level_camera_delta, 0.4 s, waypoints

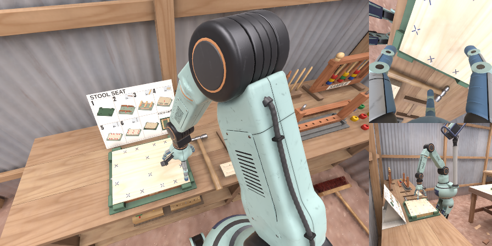R -15 683 329, 0 100 0, -28 0 96, 142, tips 0 -82 147, 70 41 147, -70 41 147. Base. Head -16 51. Camera 1555, 0 78 63, 100 0 0

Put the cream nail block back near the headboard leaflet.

R533477485500500500473t500517500i484490500m516490500 B500500500
